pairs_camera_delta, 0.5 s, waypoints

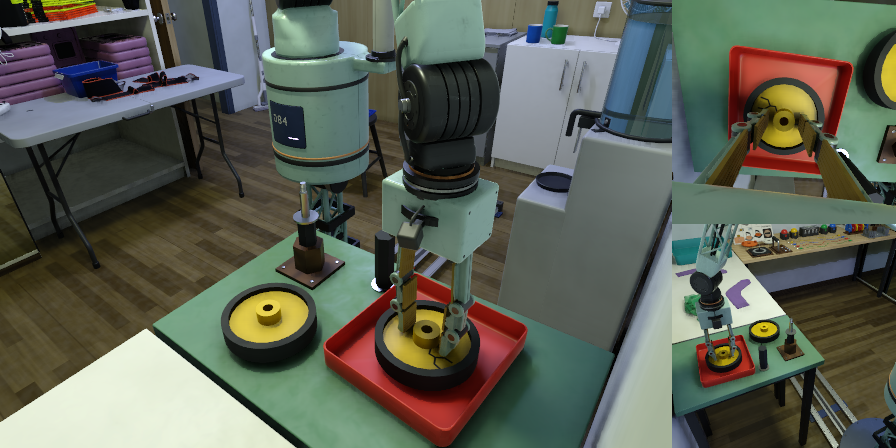R 136 152 676, 5 85 53, -72 -34 60, 60. Camera 553, -5 -85 -53

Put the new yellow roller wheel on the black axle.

position x=-38 y=-49 z=-20 rotation rx=-0.1 ry=+0.1 rz=+0.0
